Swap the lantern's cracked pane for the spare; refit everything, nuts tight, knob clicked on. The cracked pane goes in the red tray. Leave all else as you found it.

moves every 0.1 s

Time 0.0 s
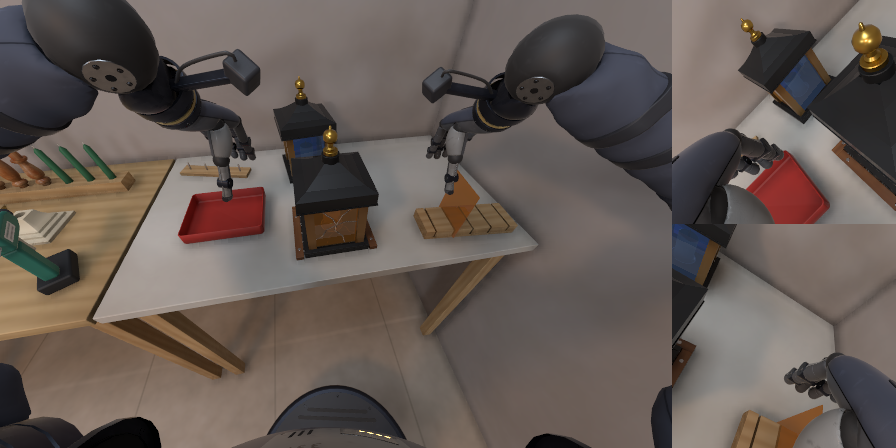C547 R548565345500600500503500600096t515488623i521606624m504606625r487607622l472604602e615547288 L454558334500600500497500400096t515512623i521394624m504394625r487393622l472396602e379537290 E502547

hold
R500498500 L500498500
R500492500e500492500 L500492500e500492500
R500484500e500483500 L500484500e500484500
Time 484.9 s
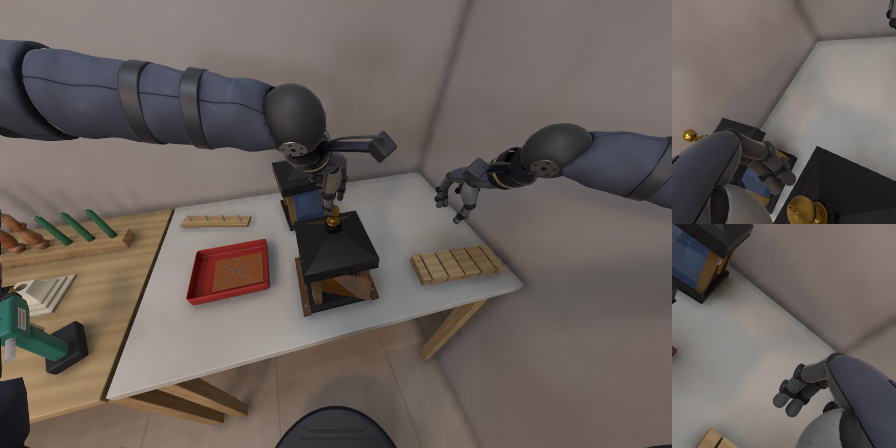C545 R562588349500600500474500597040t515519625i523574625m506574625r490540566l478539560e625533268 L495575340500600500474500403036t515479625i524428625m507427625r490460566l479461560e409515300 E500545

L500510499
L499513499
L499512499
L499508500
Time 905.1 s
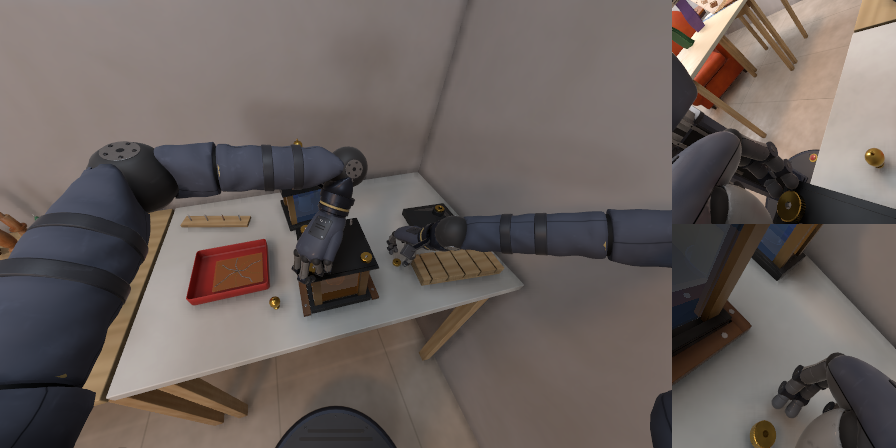C545 R544638354500600500455500589037t515521624i524573626m506573625r490540566l478539560e612551292 L485604321499600500551500586030t516477624i525432625m505431625r491460561l479460555e429545316 E500545

Li499498501r500500502l500500502
Lr500500502
Lt500498500i499499500l500500502
Lr499500502l500500502
Lr499500502
R499507500 L500492499e500493499
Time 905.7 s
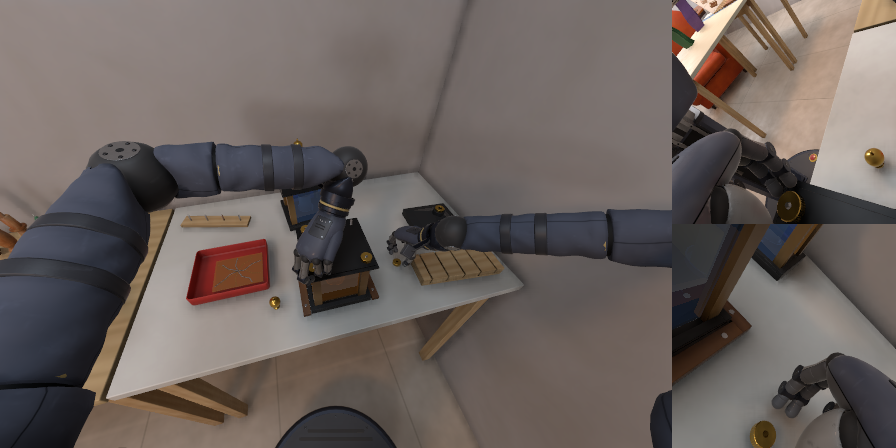C545 R544638354500600500455500589037t515521624i524573626m506573625r490540566l478539560e613551292 L485604321499600501551500586032t515477624i524430625m506430625r490460564l478460558e429545316 E500545

R499519500 L500478499r500500502l500500501e499482497
R499521499t500506500i500494500m500492500 L499471500500496500500t500504500i500496500m500496500e498478496
Rm500490500 L496475500500488500500r500499501e493475494
R499502500i500493500m500495500 L493482500500478500500l501501501e484478492
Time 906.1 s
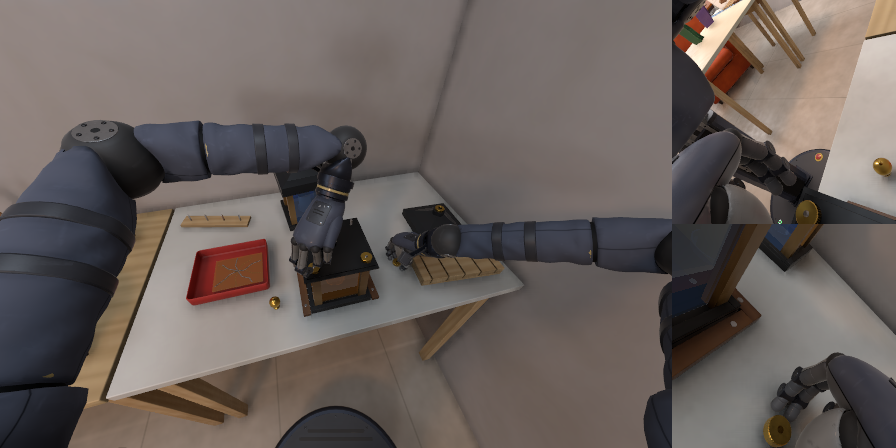C545 R544645354500600500455500589028t515525624i524569626m506567625r490540566l478539560e611555293 L484594321499600501544500590037t515479624i524427625m506427625r490460566l478460559e427536314 E500545

Rt500504500i500495500m500497500 L490488499500469499500e475485491
Rt500499500i500498500m500499500 L489492499500464499500t500501500e466498491
R500500500t502519494i499489496m499490496r500500499l501500499 L488494500500462500500e463503490
Rt504533486i497483493m499483492r500500497l501500497 L489495500499462500500e462501487
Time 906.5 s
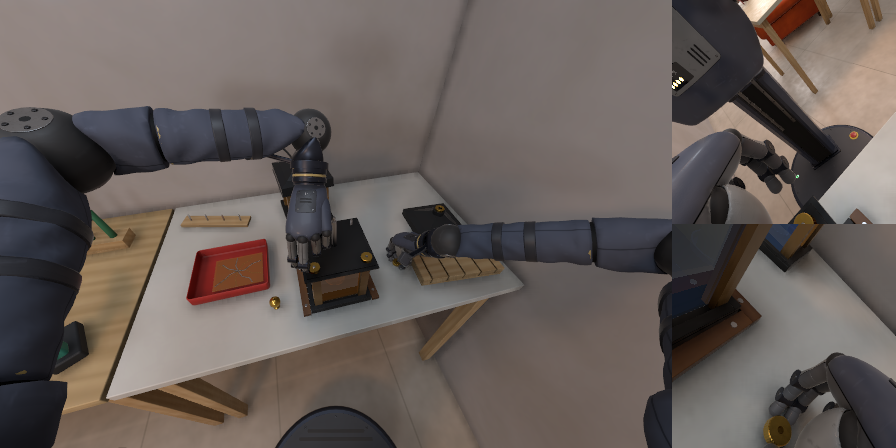C545 R544645354500600500455500589022t515527624i524565626m506564625r490540566l478539560e612555293 L481590321499600501503499600039t515480624i524426625m506426625r490460566l479461560e415533310 E500545

Rt504532487 L489495500500462499500e461497483
Rt503528489i498486495m500486494r500500497l501500497 L489495499500462499500e461496480
Rr500500497l501501497 L489496499500462500500e462496478
Rt502526490i498487496m499487495 L489497499500462500500e464496476
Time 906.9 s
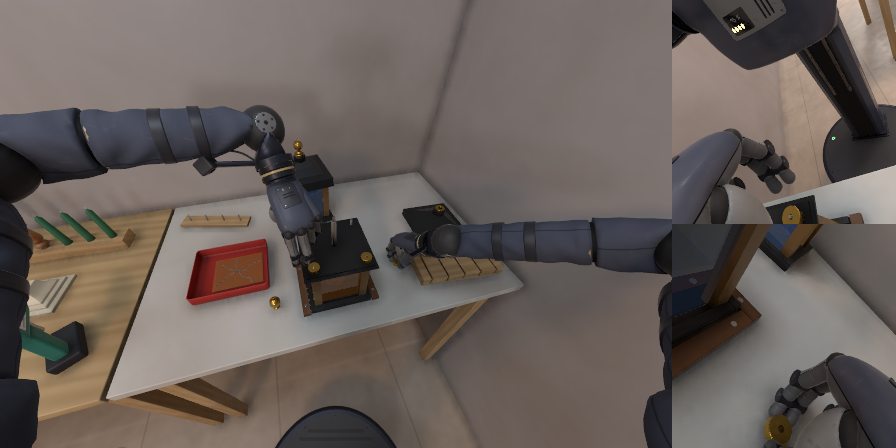C545 R544645354500600500455500589017t515530624i524562625m507562624r490540562l479539556e612555293 L475589321499600500443499582040t515481624i524426625m506426625r490460566l479461560e399532303 E500545

Rt501522492i498489497m499489496r500500497l500500498 L489499500500462500500e465495473
Rt501518494i498491498m499491497r500501497l500500498 L489499499500462499500e467495471
Rt501515496i499493498m500493497l500500498 L489499499500462499500e469495470
Rt500511497i499495498m500494498r500501498l500501498 L489502499501462500500e472494469
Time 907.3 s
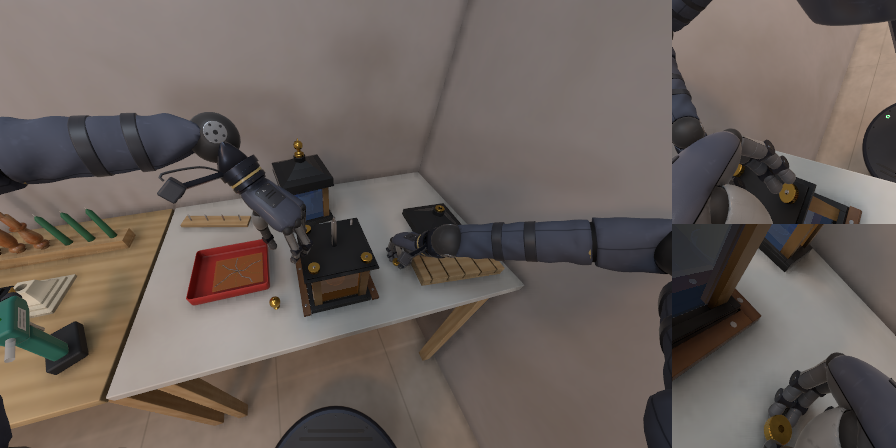C545 R544645354500600500455500589017t515530624i524563625m506563625r490541558l479540553e612555293 L471588320500600500408500539040t515481624i524426625m506426625r490460566l479461560e385529290 E500545

Rt500508498i499496498m501495498r499501498 L489505499501462500500e477492470
Rt500506499i499498499m501497499l500501499 L489509499500462500500e481491471
Rt500507498i499497499m500496498r500501499l500501499 L489513500500462500500e482498475
Rt501511497i499495499m500494498r500502499 L489518500500464500500e486503481
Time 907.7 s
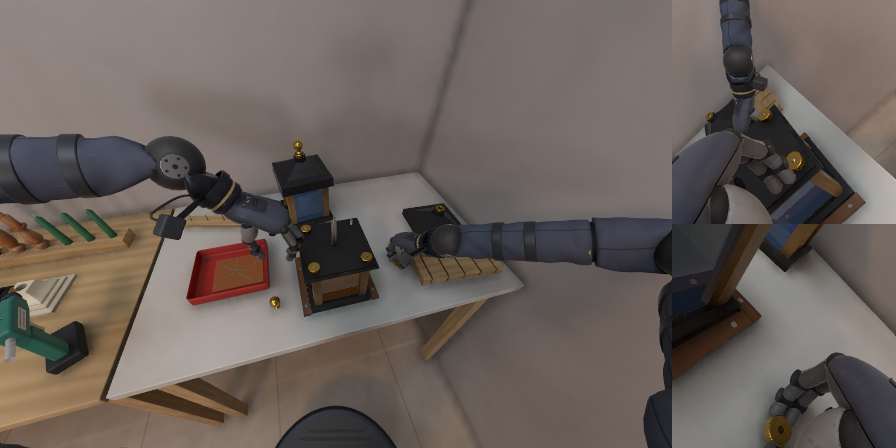C545 R544645354500600500455500589019t515529624i524563625m506563625r490542557l478541551e612555293 L466592320499600500401499483040t515481624i524426625m506426625r490460566l479461560e376527279 E500545

Rt501513497 L490522500500467500500
Rt501516495i499493498m500492497 L491526499500469500500e496499493
L492531499500470500500e494515500
Rt501513496 L492536499500470500500e492534506
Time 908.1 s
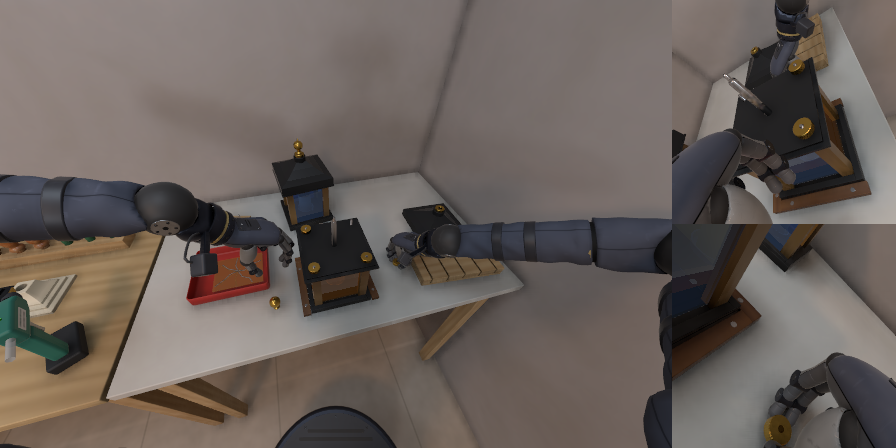C545 R544645354500600500455500589018t515530624i524563625m507563625r490543556l478541551e611555293 L462603320499600499419499441040t515481624i524426625m506426625r490460566l479461560e373529276 E500545

Rt500511497i499494498m499493497 L490541501501468500500e495542510
Rt500510497i499495498 L489547502501465500500e500542515
Ri499495499l500501500 L490546501501465500500e506538519
Rt501512497 L493539500502470500500e510531520
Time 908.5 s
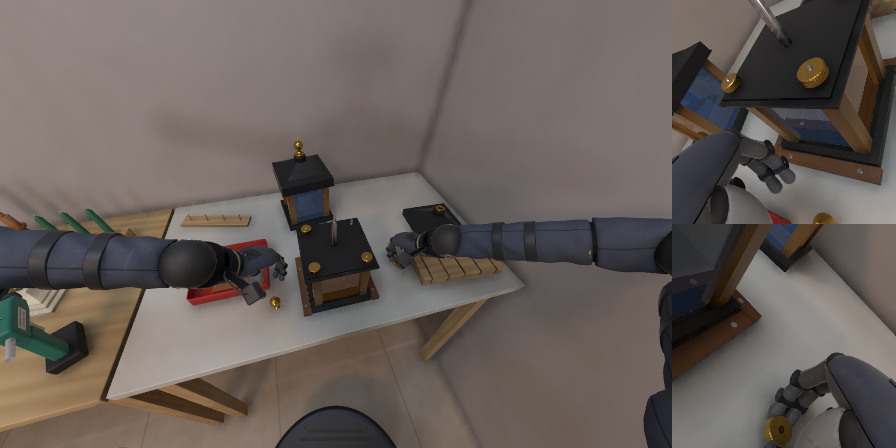C545 R544645354500600500455500589018t515529624i524563625m506563625r490543556l478542551e612555293 L458622320500600499456499410040t515481624i524426625m506426625r490460566l479461560e373546281 E500545

Rt501516495i499493498m500492497 L495528501502479500500
L497514501501490501500
Rt501515496i499492498m500491497 L498503500500497501500
Rt501514496i499493498
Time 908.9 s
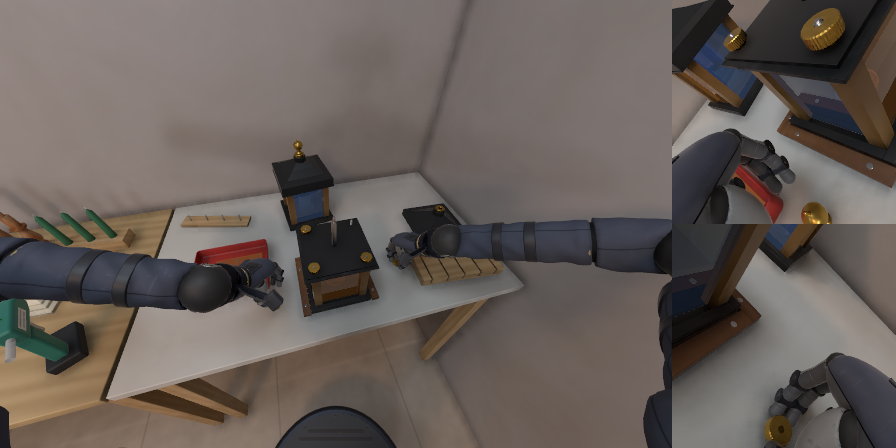C545 R544645354500600500455500589018t515530624i524562625m506563625r490543556l478542551e612555293 L457629320500600500474500403040t515481624i524426625m506426625r490460566l479461560e375552285 E500545

Rm500492497 L500500500
R500496500t501511497i499495499m500494498
R500487500t500509498i499496499
R499476500500497500500t500508498m500495498
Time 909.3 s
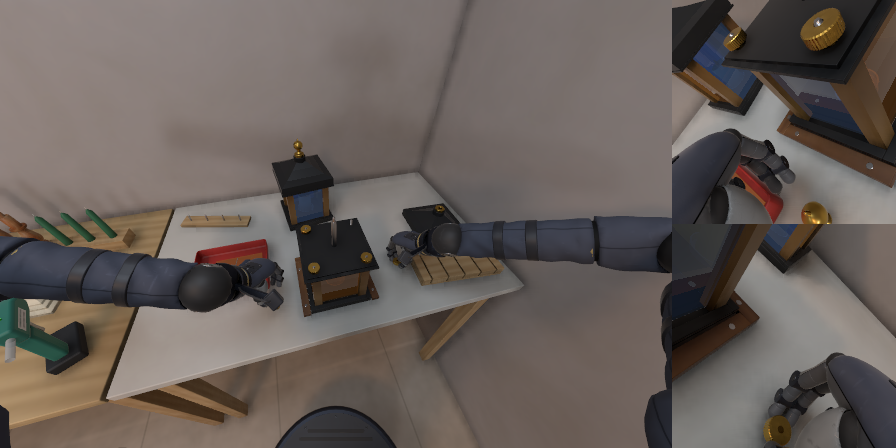C545 R544643354500600500455500589018t515529624i524563625m506563625r490543556l478542551e612554292 L456629320500600500474500403040t515481624i524426625m506426625r490460566l479461560e375552285 E500545

R497468500500493500500t500506499i499497499m500496498e505482494
R494463500500487500500t500505499r500499501l501499501e504480494
R491459500499480500500t500505499i499498500m500497499r500499502e499474497
R488455501500476500500t500505499i500499500r500499502l501499502e499476497
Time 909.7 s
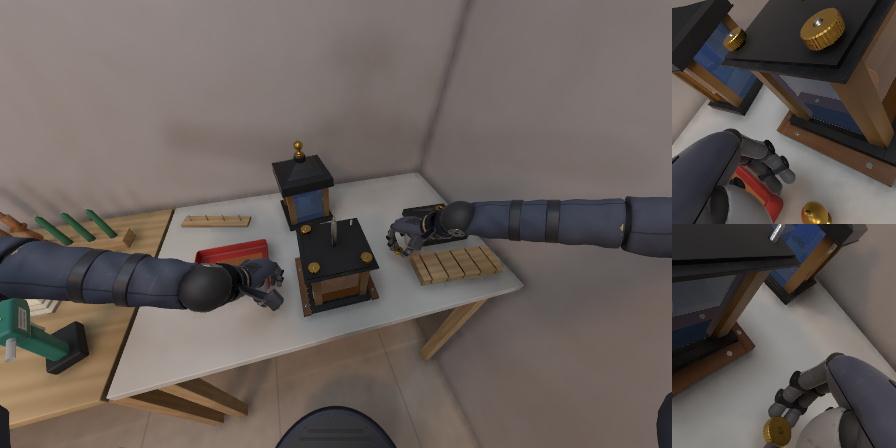C545 R542630354500600500443500582019t515528624i524562625m506562625r490543557l478542551e613545291 L456629320500600500474500403040t515481624i524426625m506426625r490460566l479461560e375552285 E500545

R487453502500473500500t500506498e501490497
R487452502500471500500t500504499r500500501
R486456501499469500500t500503499m500498499r500499502l500499502
R485460501500468500500t500505499i499498499m500497499r500499502
